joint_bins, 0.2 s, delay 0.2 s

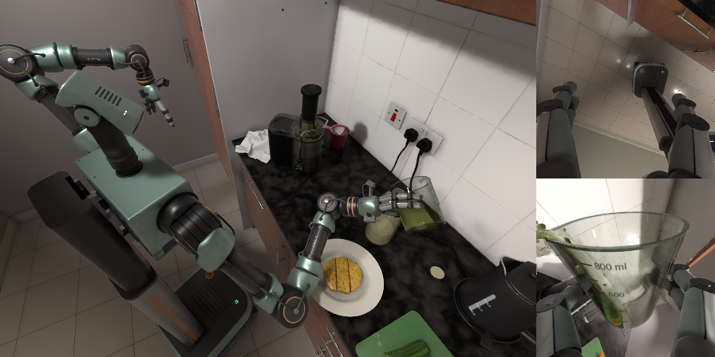R joints 8 48 110 -55 -77 95, 511 -620 1190, 36 -87 34, -48 14 87, 92, tips 0 -56 146, 12 54 147, -12 54 147. L joints 19 143 128 -36 77 -68, 314 325 1197, 0 0 -100, 0 -100 0, 126, tips 0 75 145, 12 -74 147, -12 -74 147. Torso joints 676. Camera -54 -614 1770, 49 47 -73, 66 -75 -4

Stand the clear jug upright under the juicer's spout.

128 128 128 128 129 126 158 128 128 128 128 128 128 128 128 128 128 128 128 128 128 128 255 128 128 128 128 128 128 128 128 128 128
